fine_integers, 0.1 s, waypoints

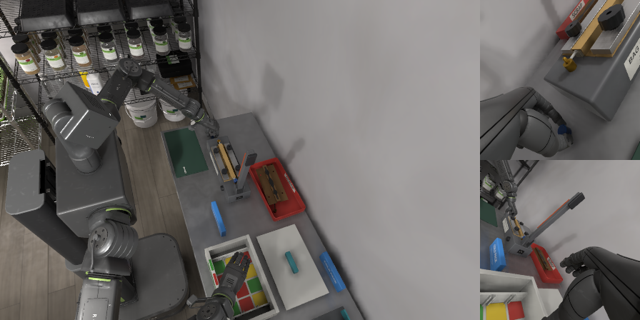R 365 -339 1042, 31 33 -89, 61 65 45, 81, tips 13 -11 103, 18 89 104, 3 89 105, -11 90 102, -24 88 86. L 512 342 869, 0 0 -100, -94 35 0, 3, tips 13 -28 104, 13 -51 105, 6 -37 53, -9 -34 48, -18 -34 44. Base. Camera 232 -575 1978, 26 54 -80, 93 -35 7
36536,-33930,104158,10617,27019,6412,8060,1299,-1065,10316,1820,8936,10408,312,8922,10540,-1084,9025,10213,-2356,8764,8587,51230,34193,86870,-17914,25792,33,320,1273,-2811,10412,1304,-5061,10523,584,-3721,5296,-850,-3411,4849,-1792,-3387,4391,0,0,0

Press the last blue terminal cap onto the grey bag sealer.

36528,-33914,104173,10616,27016,6422,8060,1310,-1030,10357,1815,8942,10405,317,8942,10537,-1079,9045,10207,-2347,8784,8598,51399,32777,91634,-17922,25801,20,0,1361,-3891,10041,1499,-4054,10095,584,-3822,5301,-873,-3431,4840,-1753,-3392,4381,49,-43,8
